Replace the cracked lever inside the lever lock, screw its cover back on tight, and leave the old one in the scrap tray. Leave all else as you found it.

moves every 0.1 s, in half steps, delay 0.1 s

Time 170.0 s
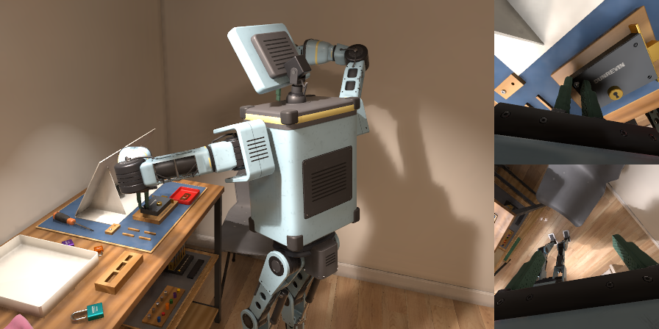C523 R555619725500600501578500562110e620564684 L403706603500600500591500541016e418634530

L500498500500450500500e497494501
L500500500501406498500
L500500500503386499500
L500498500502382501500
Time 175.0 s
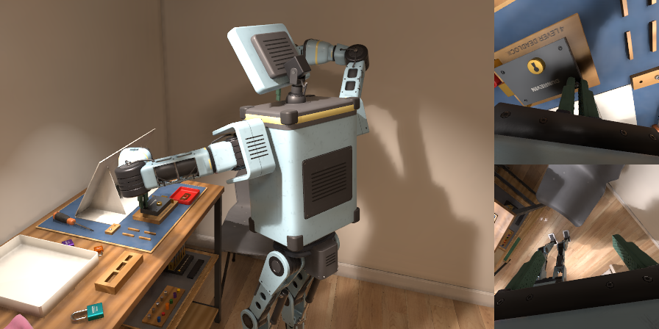C523 R555619725500600501578500562110e620565684 L403705603500600500416500445008e419636530

L499500502499618502500e498490504
L499500502497616501500
L501500503498616499500
L501500503500616500500
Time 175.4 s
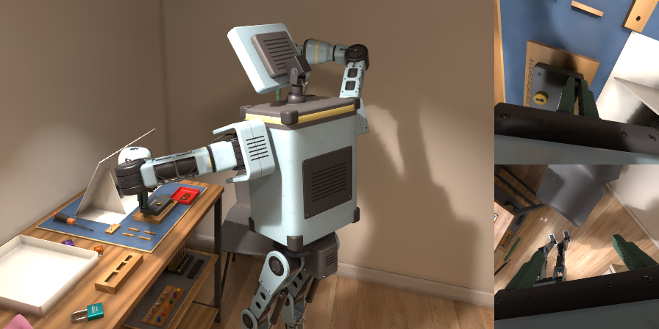C523 R555619725500600501578500562110e620564684 L403705603499600499405500531008e418635530

L502500501500616500500
L502500501499618502500
L502500501497618501500
L502500501498616499500
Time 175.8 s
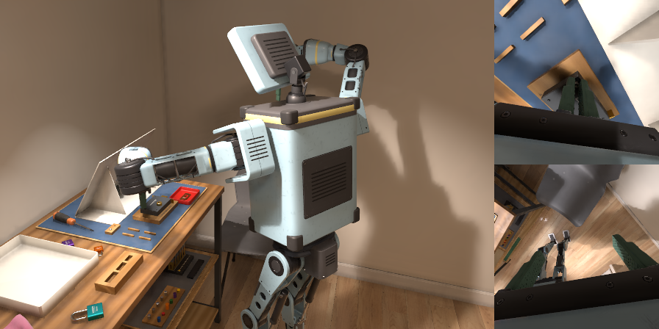C523 R554619725500600501578500562110e620564684 L403705603499600500465500594008e418635530

L502500501498616499500
L502500501497616501500e497492501
L503500499497614501500
L501500498498602499500
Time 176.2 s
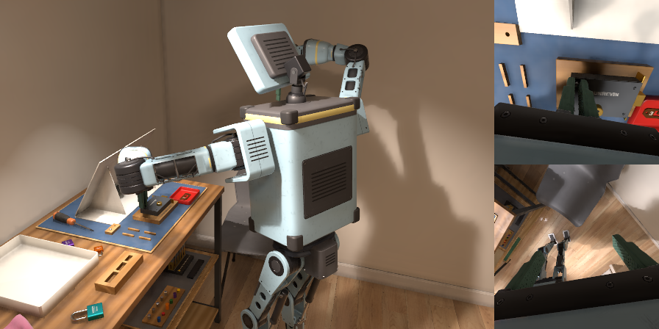C523 R555619725500600501578500562110e620564684 L403705603499600500551500586008e418634531

L501500498498584499510
L501500498500548500508
L501500498500516500500
hold
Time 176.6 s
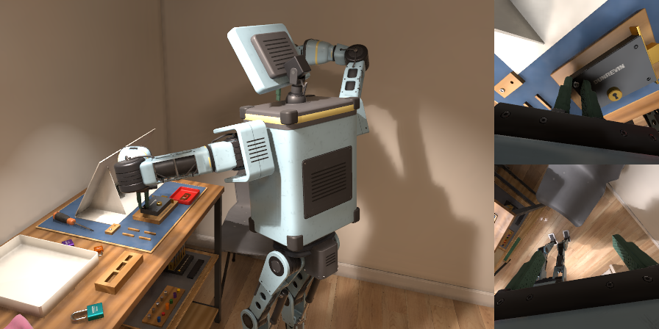C523 R555619725500600501578500562110e620565684 L403706603500600500591500542017e418633530

L499500502500492500500
L499500502500450500500
L500500500500406500500
L500500500500386500500
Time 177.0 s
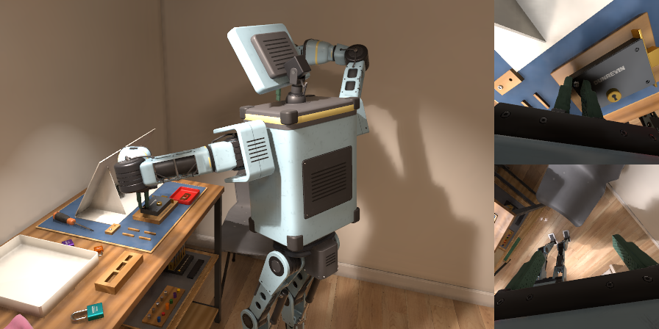C523 R555619725500600501578500562110e620565684 L403705603500600500584500555016e418634530

L500500500503384499500e500498500
L500500500503384499500
L500500500501382498500
L501502498501382498500
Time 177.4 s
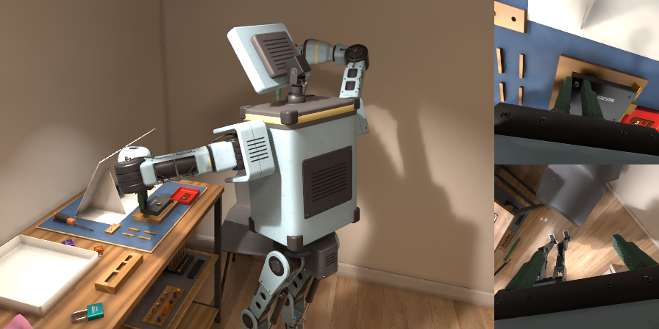C523 R555619725500600501578500562110e620564684 L403705603500600500511500599016e418634530

L500500500502384501500
L500500500502384501500
L500500500501384498500e500500500
L500500500501384498500
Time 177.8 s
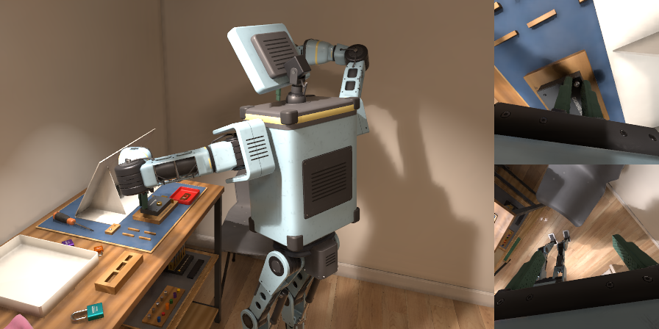C523 R555619725500600501578500562110e620564684 L403706603499600500429500571016e419635530

L499500502503384499500
L500500500503384499500
L500500500500382500500
L500500500500382500500
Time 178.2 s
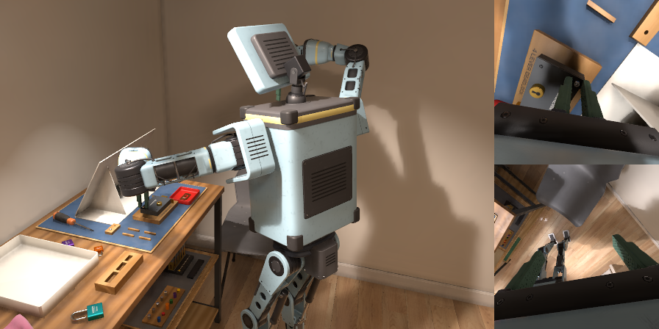C523 R555619725500600501578500562110e620564684 L403705603500600500401500490016e419636530

L500500500503384499500e500498500
L501500498503384499500
L500500500501384498500
L500502500501384498500
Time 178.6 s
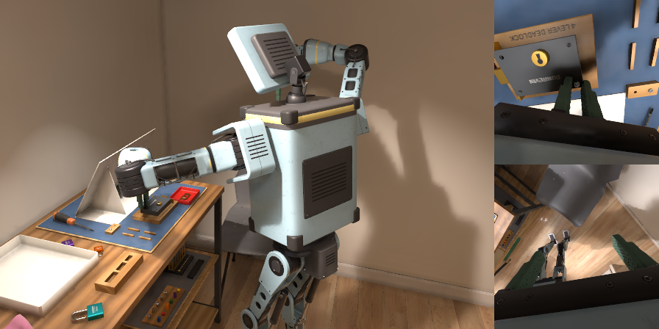C523 R555619725500600501578500562110e620564684 L403705603500600500446500416016e419636530

L500500500500384500500
L500498500500384500500
L500500500501382498500e500500500
L500500500503382499500
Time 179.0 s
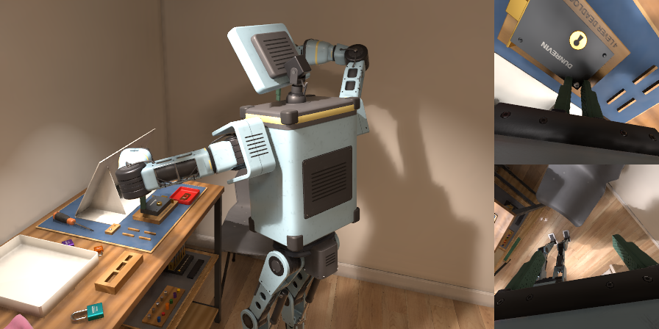C523 R555619725500600501578500562110e620564684 L403705603500600500531500405016e419638530

L500500500503386499500
L500500500501398498500
L500500500500418500500
L500500500500452500500
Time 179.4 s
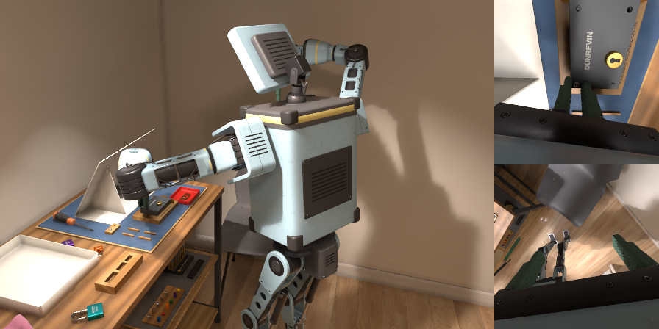C523 R555619725500600501578500562110e620564684 L403705603500600500592500461016e419639530

hold
hold
hold
L500500500500500500484
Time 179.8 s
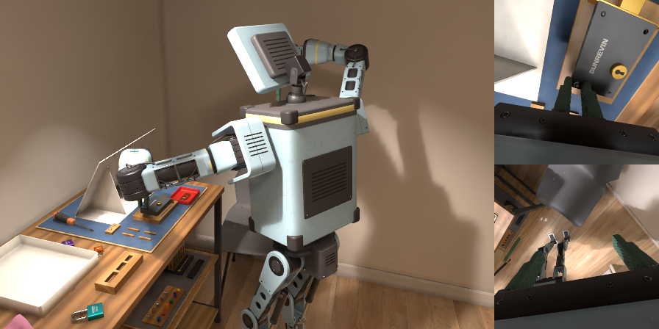C523 R555619725500600501578500562110e620564684 L403705603500600500598500481016e420639530

hold
hold
hold
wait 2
L500500500500528500500
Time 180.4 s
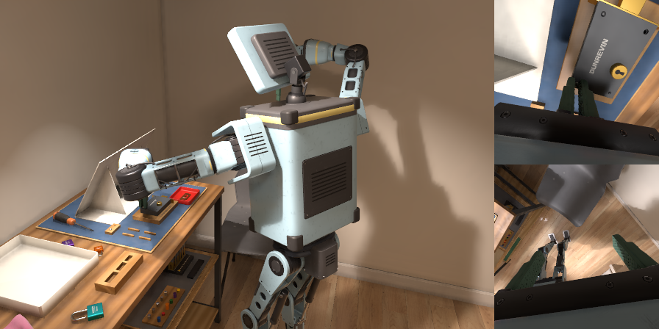C523 R555619725500600501578500562110e620564684 L403705603500600500598500482008e420639530

L500500500500574500500
L500500500499606502500
L500500500497614501500e496490503
L500500500497616501500
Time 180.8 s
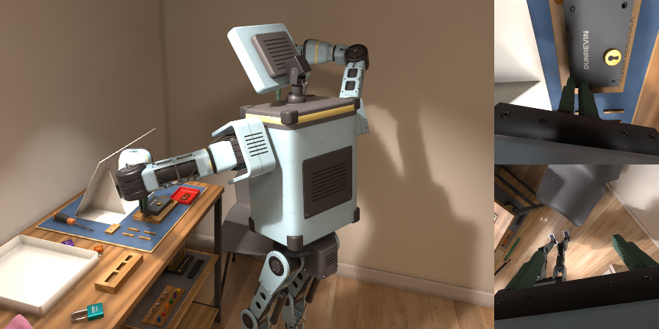C523 R555619725500600501578500562110e620564684 L403705603500600500578500438008e419639530

L500500500499616502500
L500500500499616502500
L500500500499618502500
L500500500499618502500
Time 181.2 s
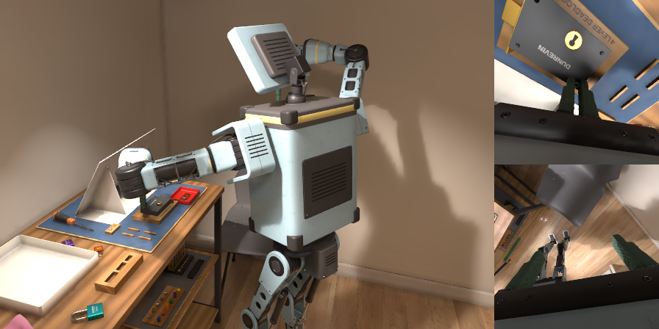C523 R555619725500600501578500562110e620565684 L403705603500600500501500400008e419637530

L500500500497616501500
L500500500497616501500
L500500500498616499500e497490501
L500500500500616500500
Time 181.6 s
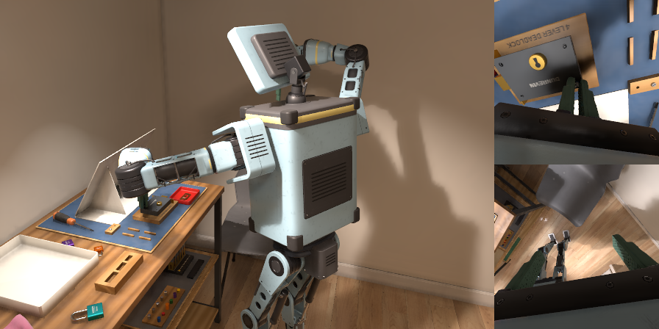C523 R555619725500600501578500562110e620565684 L403706603500600499423499437008e419637530

L500500500499616502500
L500500500499616502500
L500500500497618501500
L500500500497618501500
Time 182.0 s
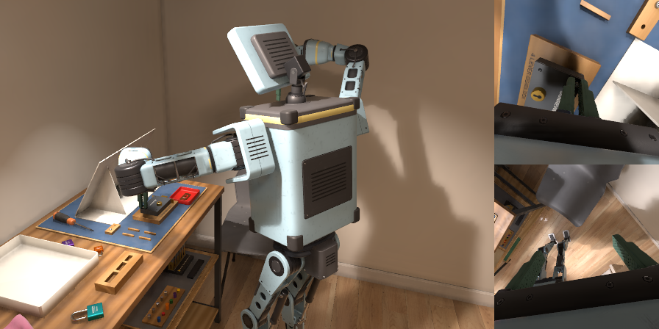C523 R555619725500600501578500562110e620565684 L403706603500600500402500520008e419636530

L500500500497616501500
L500500500498616499500
L500500500498616499500e497490501
L500500500499616502500
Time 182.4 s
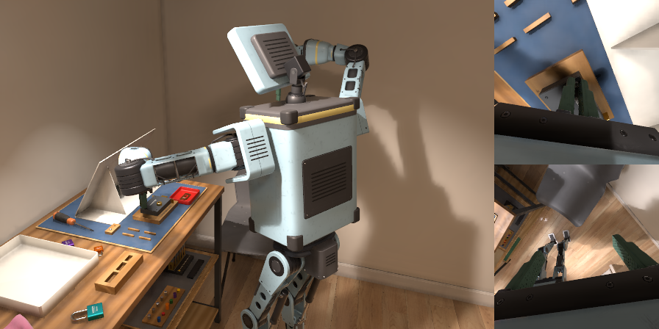C523 R555619725500600501578500562110e620565684 L403706603500600500455500589008e418635530

L500500500499616502500
L500500500497618501500
L500500500497618501500
L500500500497608501500
